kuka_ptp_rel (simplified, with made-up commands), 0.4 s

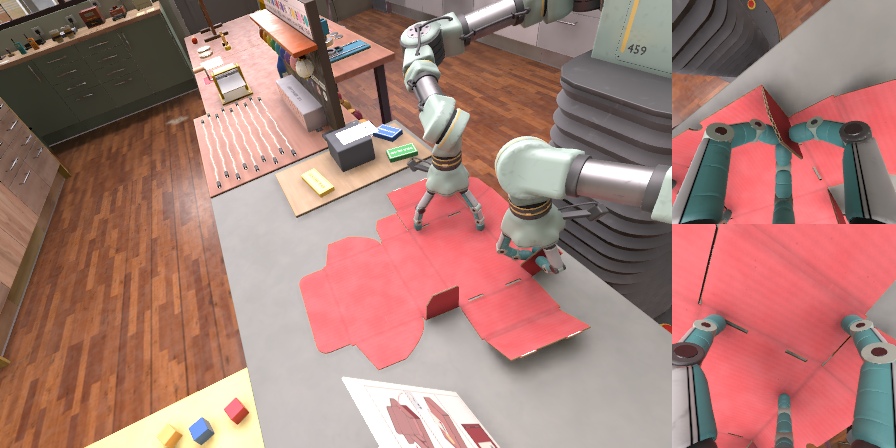R joints 81 28 -98 98 -128 95 49, 489 -111 15, 0 0 -100, -99 12 0, 140, tips 0 -78 146, 67 39 147, -68 40 146. L joints 84 27 -94 94 -120 109 115, 463 119 60, -21 3 -98, 12 99 0, 8, tips 0 15 131, 9 -6 131, -9 -6 130. Torso joints 388. Base. Camera 864 428 650, -14 -72 -68, -89 39 -23

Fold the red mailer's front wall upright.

R: GRIP(124.9)
R: SET_thumb({thumb_x 0.0, thumb_y 1.1, thumb_z 0.1})
R: SET_middle({middle_x 1.9, middle_y -1.3, middle_z -0.6})
L: PTP_REL {A1 1.83, A2 2.49, A3 1.34, A4 7.39, A5 -1.50, A6 0.16, A7 4.37}
L: GRIP(28.2)
L: SET_thumb({thumb_x 0.0, thumb_y 4.3, thumb_z 1.7})
L: SET_index({index_x 6.4, index_y -3.5, index_z 1.6})
L: SET_middle({middle_x -7.4, middle_y -3.4, middle_z 1.8})
